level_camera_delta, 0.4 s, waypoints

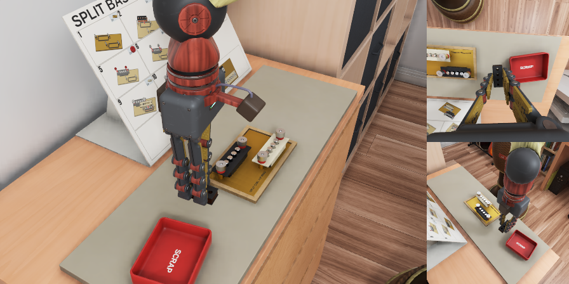R -23 463 469, 1 100 1, -42 1 -91, 23. Camera 1335, 0 63 77, 100 0 0

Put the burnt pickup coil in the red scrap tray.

R468509421499488500491
